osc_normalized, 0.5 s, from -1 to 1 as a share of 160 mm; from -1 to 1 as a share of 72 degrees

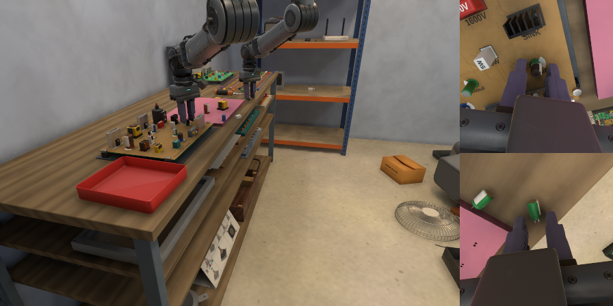R 287 -436 784, -1 0 -100, -52 -85 0, 25. L 318 45 810, 0 0 -100, -33 -94 0, 25. Base. Camera -276 832 1127, 43 -80 -43, -89 -46 -3

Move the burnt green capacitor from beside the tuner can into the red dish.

[0.000, 0.001, -0.057, 0.002, -0.006, 0.000, 1.00, 0.002, -0.002, -0.048, 0.000, 0.000, 0.000, 1.00, 0.000, 0.000, 0.000]
